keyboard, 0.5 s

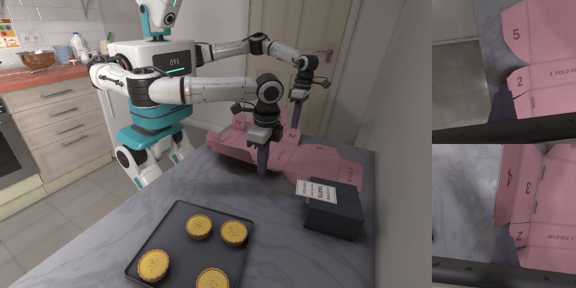R 139 401 536, 5 100 8, 54 -10 83, 0. L 330 402 832, -6 99 -9, -53 -10 -84, 0. Base. Camera 1242, 0 50 87, 100 1 0

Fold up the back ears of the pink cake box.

R> d41 r18 w63 i13 l8 L> a41 r17 s63 k12 j8
